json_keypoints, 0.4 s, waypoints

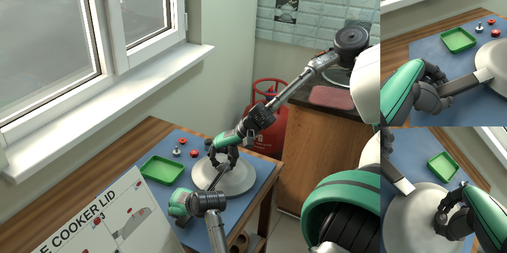R 504 -46 65, 0 0 -100, 93 37 -1, 27, tips 15 25 125, 24 66 126, 6 68 125, -10 40 66, -21 39 60. L 477 145 45, 9 -40 -91, -99 -12 -4, 26, tips 16 -25 124, 21 -66 125, 4 -66 125, -12 -66 121, -27 -65 109. Base. Camera -2 690 819, 54 -62 -56, -76 -64 -3
{"right": {"points": [504.2, -45.4, 184.6, 481.9, -54.7, 64.8, 525.3, -37.3, 64.5], "thumb": [14.7, 25.0, 124.6], "index": [23.6, 65.7, 125.6], "middle": [6.3, 67.8, 125.4], "ring": [-9.8, 40.1, 65.9], "little": [-21.0, 39.2, 59.7]}, "left": {"points": [466.3, 193.7, 154.0, 453.7, 142.5, 43.8, 499.3, 148.1, 45.6], "thumb": [15.5, -25.0, 124.3], "index": [21.3, -66.1, 125.5], "middle": [4.5, -66.0, 125.1], "ring": [-12.1, -65.7, 121.4], "little": [-27.0, -65.4, 108.6]}, "base": [0.0, 0.0, 0.000]}

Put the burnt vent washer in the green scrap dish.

{"right": {"points": [504.3, -45.5, 184.4, 489.9, -51.7, 64.5, 517.5, -40.5, 64.3], "thumb": [15.8, 35.1, 122.6], "index": [23.4, 61.5, 124.3], "middle": [6.3, 63.3, 124.4], "ring": [-9.8, 40.0, 60.7], "little": [-20.6, 39.2, 55.9]}, "left": {"points": [466.4, 193.5, 153.8, 461.3, 143.3, 43.9, 492.1, 147.1, 45.1], "thumb": [16.5, -56.9, 112.3], "index": [20.8, -50.0, 120.4], "middle": [4.1, -58.2, 122.3], "ring": [-11.8, -61.5, 120.1], "little": [-26.6, -64.0, 108.3]}, "base": [0.0, -0.1, 0.000]}
